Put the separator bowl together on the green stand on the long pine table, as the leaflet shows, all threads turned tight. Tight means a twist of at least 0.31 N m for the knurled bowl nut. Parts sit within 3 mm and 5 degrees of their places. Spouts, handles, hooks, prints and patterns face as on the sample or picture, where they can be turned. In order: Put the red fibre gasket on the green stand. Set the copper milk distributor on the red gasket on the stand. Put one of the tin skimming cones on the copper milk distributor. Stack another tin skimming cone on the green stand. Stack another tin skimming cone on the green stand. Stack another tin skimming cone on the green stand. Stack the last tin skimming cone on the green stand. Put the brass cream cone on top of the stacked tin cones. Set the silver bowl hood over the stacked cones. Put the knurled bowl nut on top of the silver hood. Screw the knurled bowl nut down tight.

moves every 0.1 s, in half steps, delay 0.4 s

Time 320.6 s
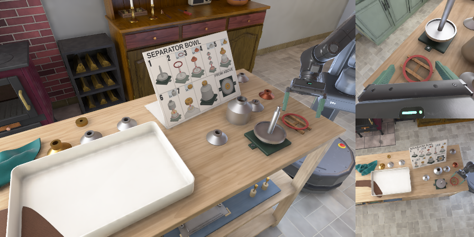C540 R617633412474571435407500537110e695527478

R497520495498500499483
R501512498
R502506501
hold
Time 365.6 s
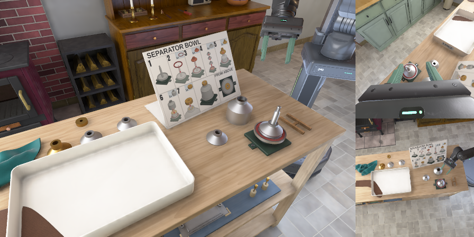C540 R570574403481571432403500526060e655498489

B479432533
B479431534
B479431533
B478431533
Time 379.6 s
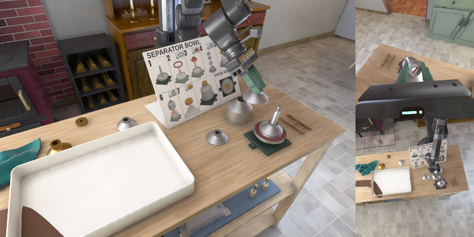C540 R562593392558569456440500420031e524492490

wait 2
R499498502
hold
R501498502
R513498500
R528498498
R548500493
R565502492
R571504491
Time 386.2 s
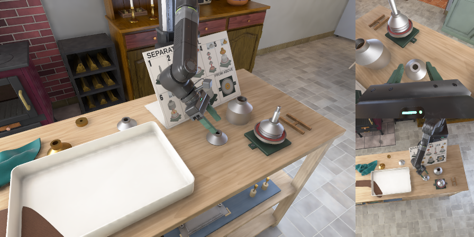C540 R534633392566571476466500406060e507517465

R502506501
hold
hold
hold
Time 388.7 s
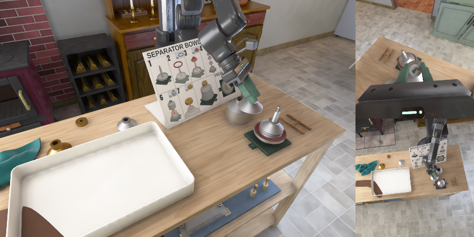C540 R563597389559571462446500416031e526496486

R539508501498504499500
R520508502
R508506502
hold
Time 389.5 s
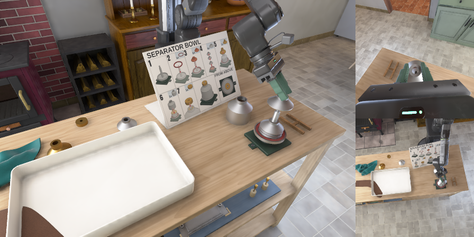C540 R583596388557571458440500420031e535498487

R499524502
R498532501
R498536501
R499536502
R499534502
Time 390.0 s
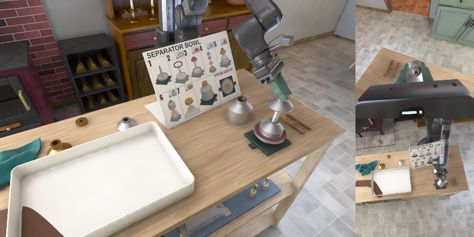C540 R583599388557571458440500420031e536499485

R499532502
R499538502
R499540502
R499536502
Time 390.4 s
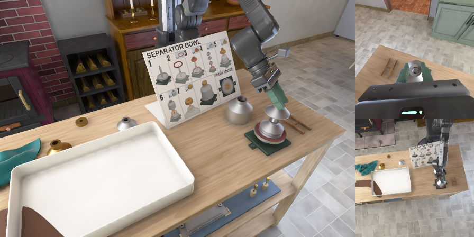C540 R583607388557571458440500420031e537503481

R499528504500500500529
R499516502
R499508502
R499502502
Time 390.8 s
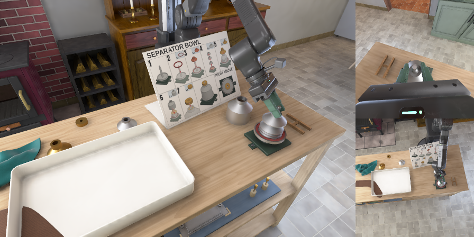C540 R583616388557571458440500420031e537507477

hold
hold
hold
hold
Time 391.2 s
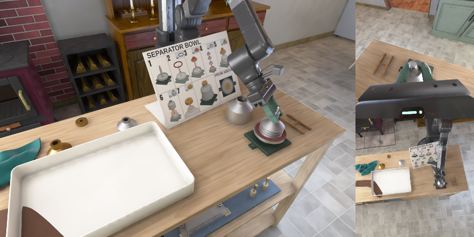C540 R583619388557571458440500420038e538508476

hold
R496494505
R491488510
R483478516
R474472519
R460464522500502500500
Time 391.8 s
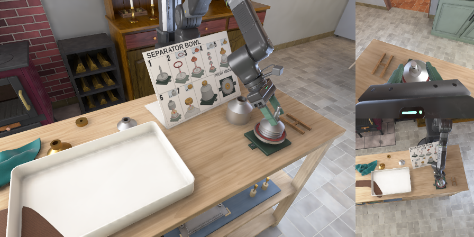C540 R583619388557571458440500420060e537508476

R445462526502504501500
R431460522500506500500
R420462516500508500500
R407466511500510500500
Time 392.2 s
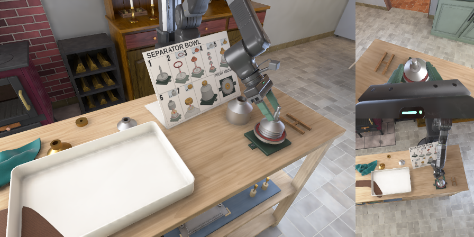C540 R578614391557571457440500420060e534502481

R398470508500514500500
R394472507500514500500
R394470507499514502500
R394472507501516502500
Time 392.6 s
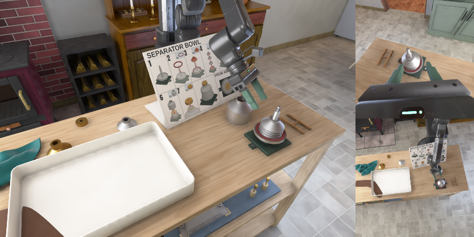C540 R562606395554571455436500423060e524495487

R396472507502516501500
R396472507500516500500
R394470505500516500500
R394468505500516500500
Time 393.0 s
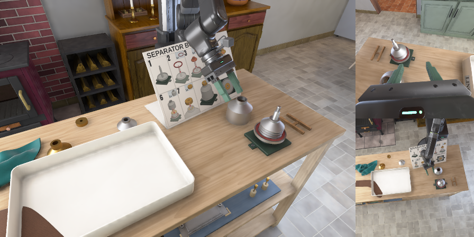C540 R538600396549571449428500431060e514490492

R396470505499516502500
R396468507499516502500
R396468507500516500500
R396468507500516500500
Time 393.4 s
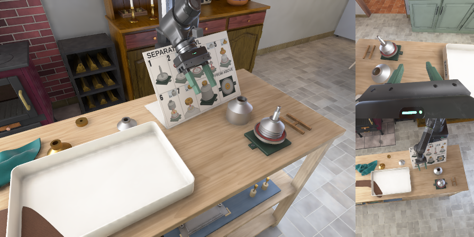C540 R515594397543571444420500440060e505487497

R396468505500516500500
R396468505499516502500
R396468507499516502500
R398468508500516500500
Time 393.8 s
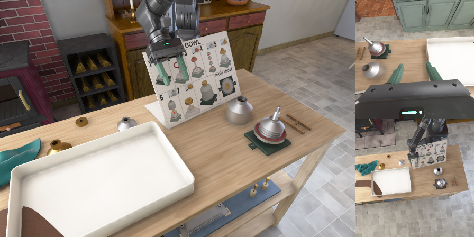C540 R492587398535571439413500450060e497485502

R398472506500514500500
R408484509500512500500
R421500513499512502500
R443524519499510502500
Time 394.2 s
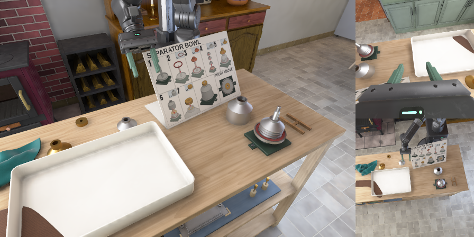C540 R468580399528571435408500461060e490485504

R460548524
R479574529
R493590531
R498598535
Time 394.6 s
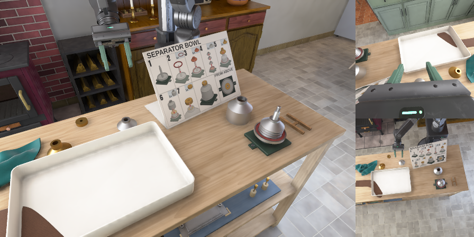C540 R449579401521571433405500470060e484487504

R500600535
R501596532
R500592527502500501500
R502582521
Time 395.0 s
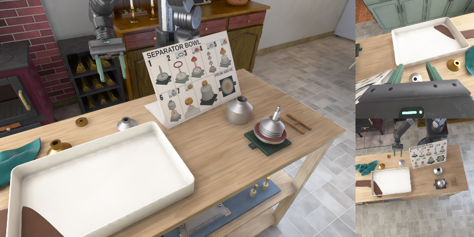C540 R445596407521571433404500471060e477492500

R502572513
R503554503
R505536497
R505520497
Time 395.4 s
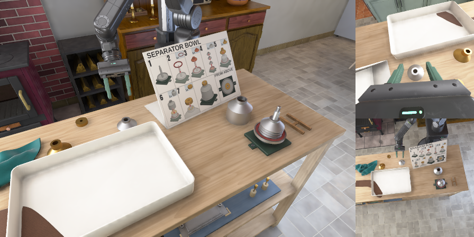C540 R445619414520572433404500471060e469500493

R503510497
R502504499
hold
hold
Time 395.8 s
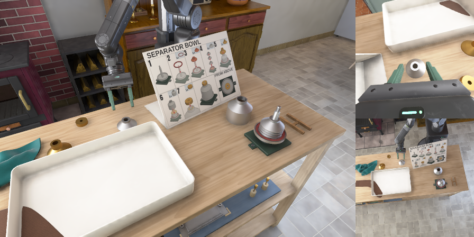C540 R445628414520572433404500471060e466505489

R501504496
R502512492
R506522485
R507528481
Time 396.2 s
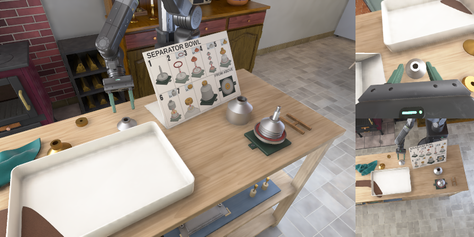C540 R445629413520572433404500471060e466506488

R507528483
R505522489500500500466
R504514495
R502506499
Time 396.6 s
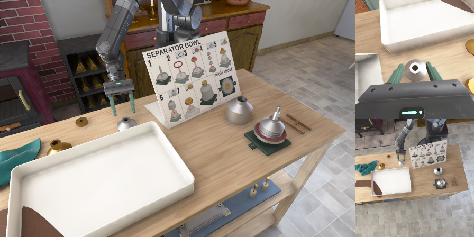C540 R446634410520572434404500471060e465510484

R501502502
hold
hold
R501500502500500500493
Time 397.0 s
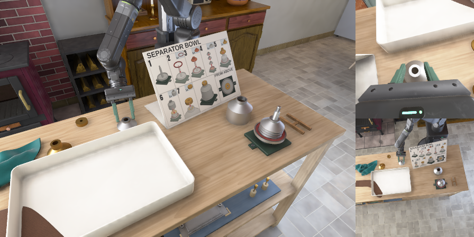C540 R447638408520572434404500471031e464513482

R501500502500500500504
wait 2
R501492502
R502482501
R504466493
R507452483
R513440470
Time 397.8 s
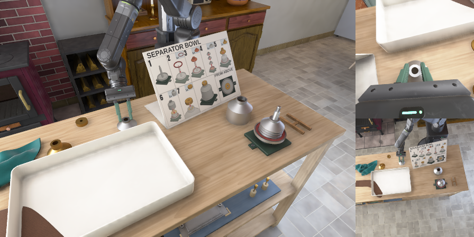C540 R447637408520572433404500471030e464512482

R520434458498498499500
R532432449498494499500
R541432445500492500500
R551436446500492500500
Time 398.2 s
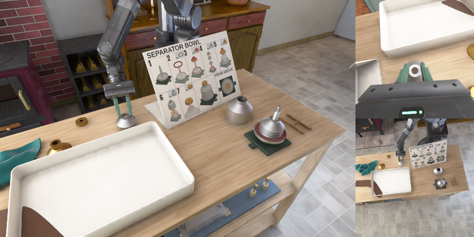C540 R448628404520572434404500471030e469507484

R557436448500492500500
R560440451500492500500
R561442453498492499500
R569450464498490499500
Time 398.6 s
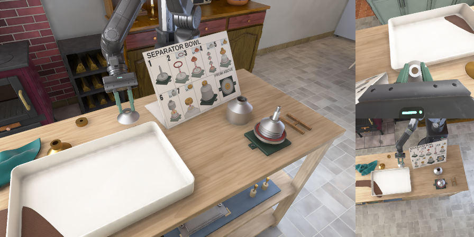C540 R456614392524572435406500466030e478502484

R575460478500490500500
R584472491500490500500
R593482504498488499500
R597488511498486499500
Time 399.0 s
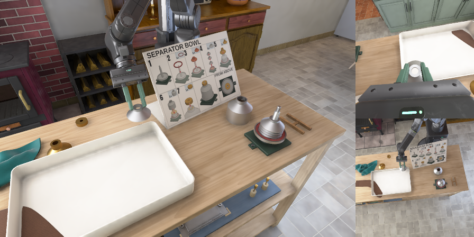C540 R470602382529572436409500459030e487500484

R597490516500486500500
R597492516500488500500
R597494516500488500500
R598492514500486500500
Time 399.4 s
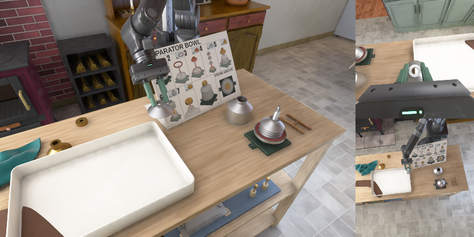C540 R490598381534571439413500451030e496496486

R597492516500486500500
R597492516500486500500
R597490516500486500500
R598490514498486499500
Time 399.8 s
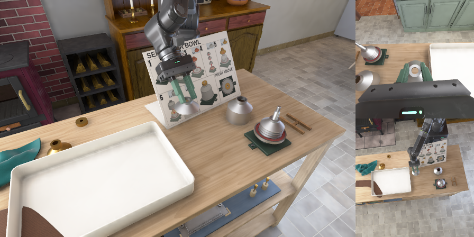C540 R512596384540572443418500443030e505493488

R598492514499486498500
R597492516501486498500
R597492516500486500500
R596492513500486500500
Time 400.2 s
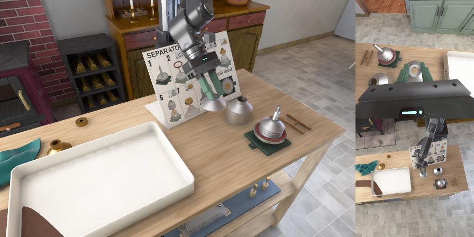C540 R533595387545572447424499435030e514492490

R595494511500488500500
R592496506500488500500
R587496502500490500500
R580500498500490500500
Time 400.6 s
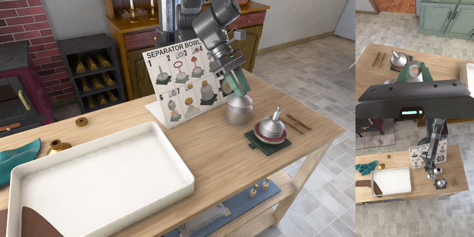C540 R555594389551572452431500427030e523492490

R570504495498492499500
R554508495499494498500
R537508496
R519508499500498500500
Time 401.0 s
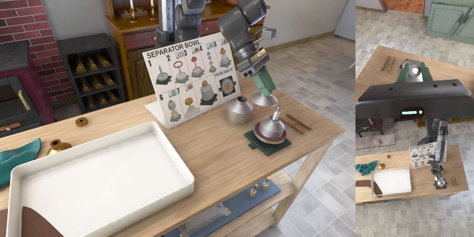C540 R574593389554572457438500422030e531494489

R508504500
R501502502
hold
hold
